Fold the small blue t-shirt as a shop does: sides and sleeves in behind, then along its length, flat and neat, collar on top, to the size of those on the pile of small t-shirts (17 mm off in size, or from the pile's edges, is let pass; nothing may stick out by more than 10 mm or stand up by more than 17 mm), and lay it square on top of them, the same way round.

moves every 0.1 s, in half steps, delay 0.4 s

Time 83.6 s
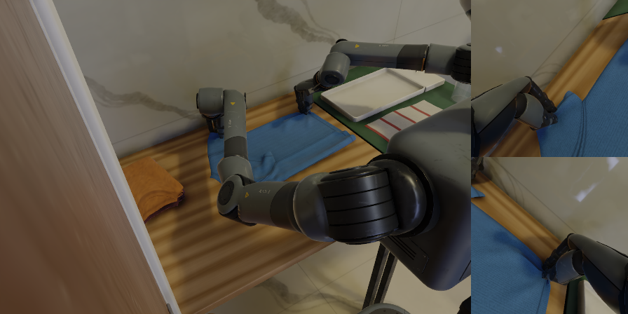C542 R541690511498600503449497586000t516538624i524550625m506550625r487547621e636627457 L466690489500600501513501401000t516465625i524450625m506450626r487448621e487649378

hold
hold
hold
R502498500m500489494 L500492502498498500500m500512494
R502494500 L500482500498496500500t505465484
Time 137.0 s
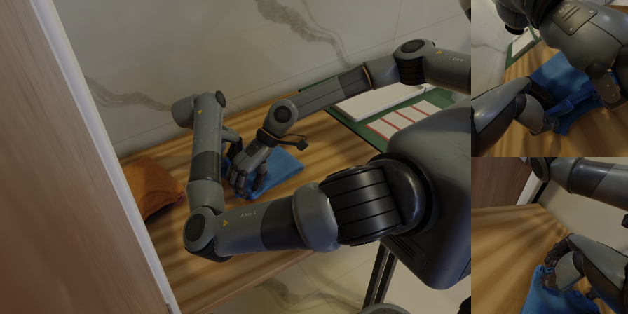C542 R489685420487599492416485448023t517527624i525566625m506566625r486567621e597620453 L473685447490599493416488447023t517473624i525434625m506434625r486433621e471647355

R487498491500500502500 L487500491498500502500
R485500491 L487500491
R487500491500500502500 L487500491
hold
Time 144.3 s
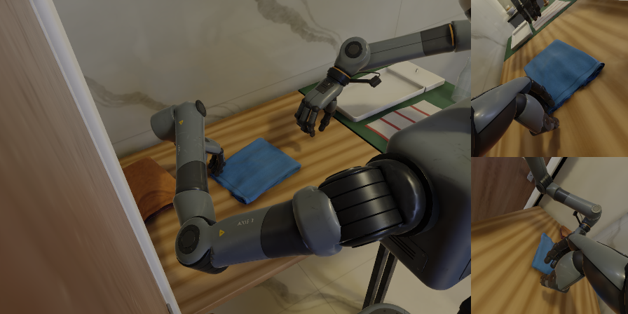C542 R539665453487599492414485452022t517527624i525566625m506566625r486567621e649607457 L460686439488599492418485444024t517473624i525433625m506433625r486433621e468646349

hold
hold
L522494503502486498500t500505500i500495500m500494500r500495500
L544486507504474496500t500511500i501489500m500489500r499490500
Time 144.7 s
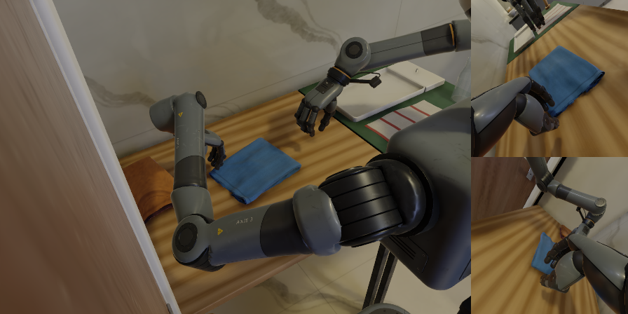C542 R539665453487599493413485452022t517527624i525566625m506566625r486567621e649607457 L461680439487599492418485444023t517473624i525433625m506434625r486433621e467644349

L550484507504472496500t500515500i501485500m500485500r499485500
L548488507504472494500t500517500i502483500m500484500r499484500
L544492507504470494500t500518500i502483500m500482500r498482500
L542494507504470496500t500518500i501484500m500482500r498482500
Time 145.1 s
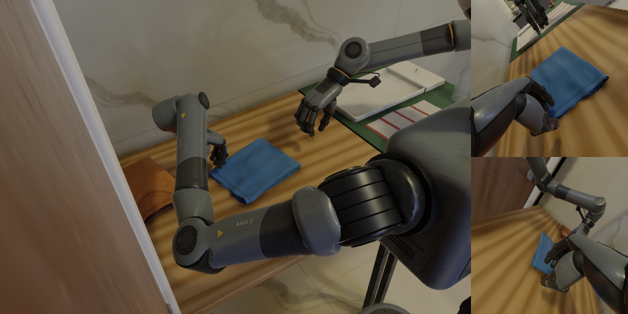C542 R539665453487599493414485452022t517527624i525566625m506566625r486567621e649607457 L464679439489599492422486439028t517475624i526431625m506431625r485430621e468645348

L540496504504472496500t500518498i502484499m500482500r498482500
L538498504504472496500t500514498i501488499m500486500r499489500
L538500504504474496500i501492498r499493500
L538504504504480498500
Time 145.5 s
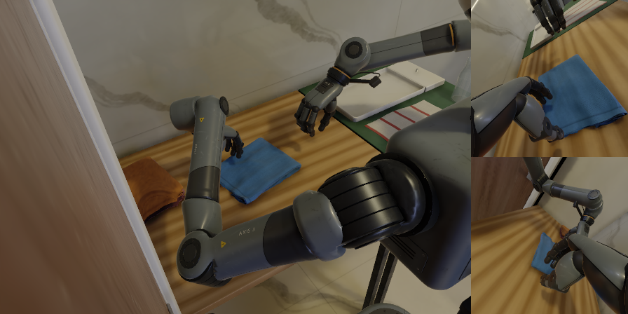C542 R539665453487599493414485452022t517527624i525566625m506566625r486567621e649607457 L474677441494600493438491422070t517496624i528410625m506410625r484410621e469648343

L536508504504482498500
L536510504504482498500r500499500
L534512504504480498500
L528512502504480498500
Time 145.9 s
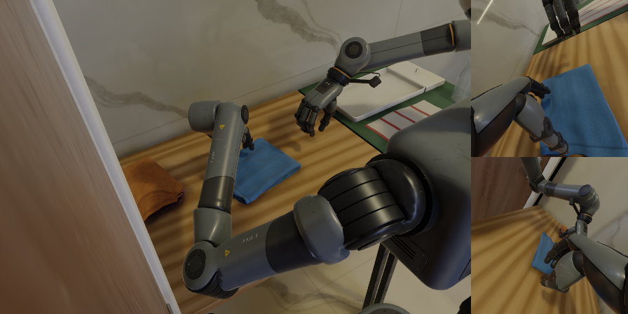C542 R539665453487599493414485452022t517527624i525566625m506566625r486567621e649607457 L483677442497600495455495411096t517512622i529396624m506394625r482394621e471652340

L520514501504482498500
L514514501504482498500
L506516500
L502516500
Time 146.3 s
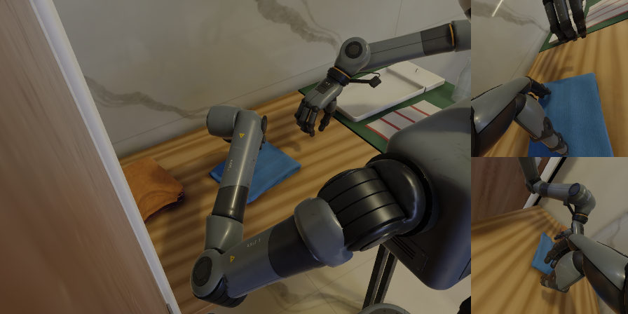C542 R539665453487599493414485452022t517527624i525566625m506566625r486567621e649607457 L490679443499600498468498405096t517513622i529398625m506393625r482393621e475656338

L500516500500500500500
L500518500
L500516500
L500514500
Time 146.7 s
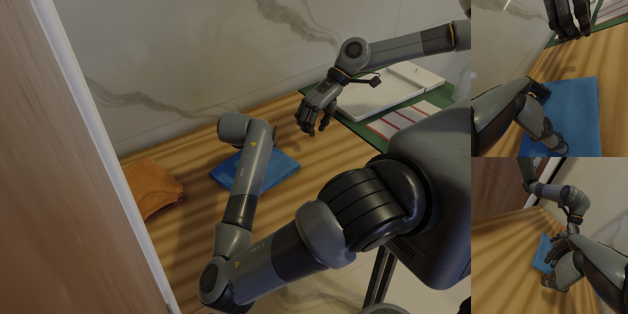C542 R539665453487599493414485452022t517527624i525566625m506566625r486567621e649607457 L493683444500600500478500402096t517513622i529398625m506393625r482393621e477660336

L500512500
L500512500
L500510500i501495498
L500508500i501494498
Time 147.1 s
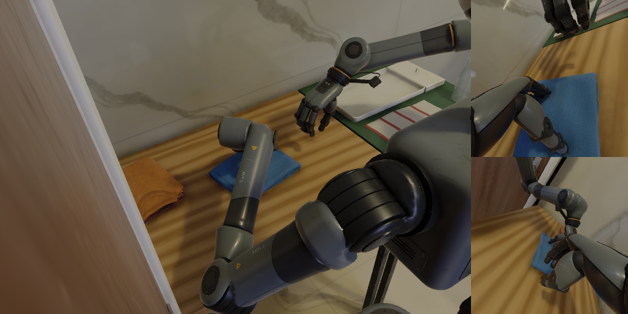C542 R539665453487599493414485452022t517527624i525566625m506566625r486567621e649607457 L493686444500600500478500402096t517513622i529398625m506393625r482393621e478661335

L500508500i501494498
Li501494498
hold
Lm500500499
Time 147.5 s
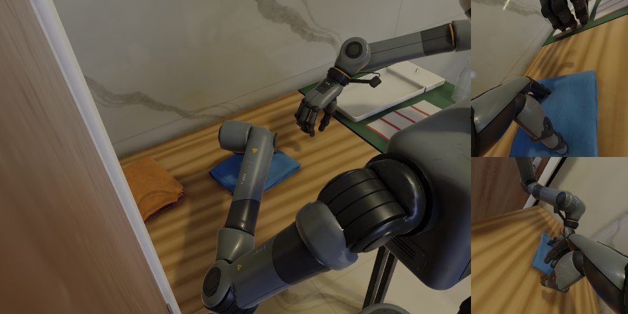C542 R539665453487599493414485452022t517527624i525566625m506566625r486567621e649607457 L493688444500600500478500402096t517513622i529397625m506393625r482393621e479661335

hold
hold
Li500501500
Lm500500501
Lr500500499
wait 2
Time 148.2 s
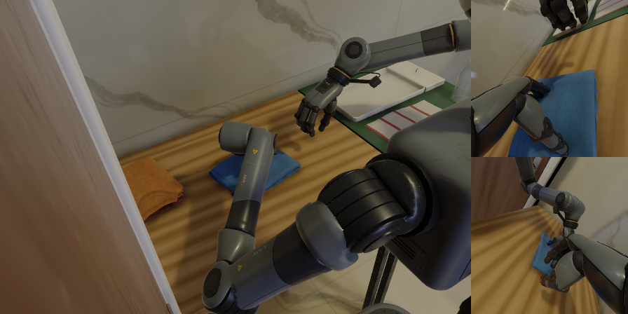C542 R539665453487599493414485452022t517527624i525566625m506566625r486567621e649607457 L493688444500600501478501402096t517513622i529391622m506393624r482393621e479662334

hold
Lr500500501
Lt500499500
hold
Lt500498500
Li500497499
hold
Lt500498500
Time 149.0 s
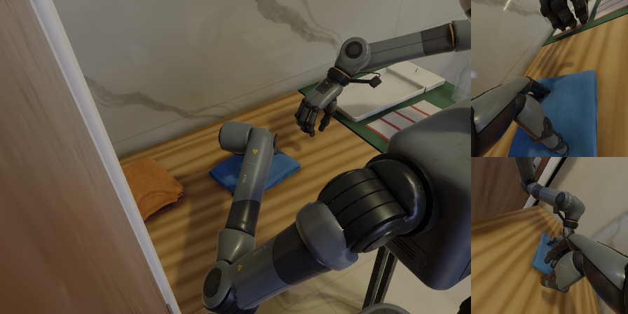C542 R539665453487599493414485452022t517527624i525566625m506566625r486567621e649607457 L493688444500600501478501402096t517513622i529395624m506393625r482393621e479662334

hold
Lt501497500
Li500501500
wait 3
Li500502501
